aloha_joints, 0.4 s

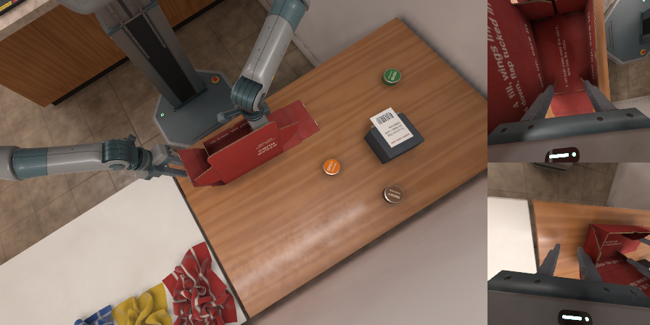R joints 66 43 -99 105 -118 43 -104, 579 -129 54, 22 40 -89, 7 90 43, 44. L joints 77 28 -102 88 79 -71 147, 623 141 80, -1 -1 -100, -100 10 1, 79. Torso joints 835. Base. Camera 950 29 922, -31 2 -95, 54 83 -16
[1.339, 0.489, -1.781, 1.539, 1.376, -1.246, 2.574, 0.61, 1.156, 0.757, -1.735, 1.832, -2.066, 0.758, -1.809, 0.35, 0.835, 0.000, 0.000, 0.000]

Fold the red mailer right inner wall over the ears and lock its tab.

[1.326, 0.487, -1.783, 1.527, 1.377, -1.234, 2.565, 0.62, 1.250, 0.866, -1.761, 1.795, -1.664, 0.738, -2.162, 0.35, 0.833, 0.000, 0.000, 0.000]
